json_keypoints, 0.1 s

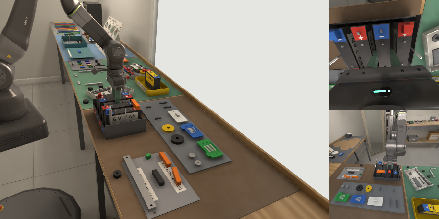R 459 -176 949, 0 0 -100, 25 97 0, 34. Base. Camera -27 -1010 1433, 60 64 -48, 75 -66 8
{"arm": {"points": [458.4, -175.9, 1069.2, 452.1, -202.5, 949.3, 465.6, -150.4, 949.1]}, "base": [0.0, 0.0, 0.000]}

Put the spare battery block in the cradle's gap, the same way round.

{"arm": {"points": [458.2, -176.1, 1062.5, 455.9, -186.5, 942.5, 461.0, -166.9, 942.5]}}
